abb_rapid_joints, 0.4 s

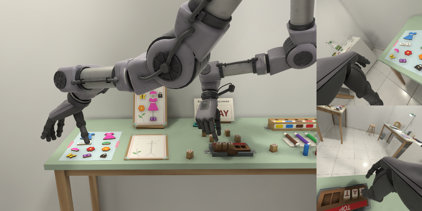R joints -16 27 96 61 -86 -75, 226 -329 79, -29 -3 -96, 19 98 -9, 18, tips 15 23 124, 22 70 126, 5 43 74, -11 40 66, -27 37 59. L joints 30 -16 51 158 46 -166, 623 -4 150, 0 0 -100, -100 0 0, 96, tips 15 12 123, 26 -105 124, 5 -106 125, -16 -106 122, -40 -102 103. Torso joints 652. Base. Camera 96 571 477, 36 -89 -30, -93 -37 -2
T_ROB_R: MoveAbsJ [-16.4,26.8,96.1,61.1,-86.1,-75.0], vmax, fine, tool0;
T_ROB_R: g_MoveTo 18.3;
T_ROB_R: Set_thumb [15.0,23.2,124.3];
T_ROB_R: Set_index [22.5,69.6,125.8];
T_ROB_R: Set_middle [5.0,43.4,74.2];
T_ROB_R: Set_ring [-11.3,39.8,66.1];
T_ROB_R: Set_little [-27.0,37.5,59.4];
T_ROB_L: MoveAbsJ [30.3,-15.6,51.0,158.3,46.1,-166.4], vmax, fine, tool0;
T_ROB_L: g_MoveTo 96.0;
T_ROB_L: Set_thumb [15.0,12.0,123.1];
T_ROB_L: Set_index [25.9,-105.4,124.4];
T_ROB_L: Set_middle [5.0,-106.2,125.3];
T_ROB_L: Set_ring [-16.1,-106.3,121.7];
T_ROB_L: Set_little [-39.7,-102.0,103.2];
Set_torso [652.2];
Set_base [0.0,0.0,0.0];

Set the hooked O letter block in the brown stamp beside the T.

T_ROB_R: MoveAbsJ [-7.0,19.8,88.7,56.9,-83.3,-55.7], vmax, fine, tool0;
T_ROB_R: g_MoveTo 18.2;
T_ROB_R: Set_thumb [15.0,22.6,124.6];
T_ROB_R: Set_index [22.9,70.1,125.3];
T_ROB_R: Set_middle [5.0,43.5,74.4];
T_ROB_R: Set_ring [-11.5,39.8,65.6];
T_ROB_R: Set_little [-27.2,37.4,59.5];
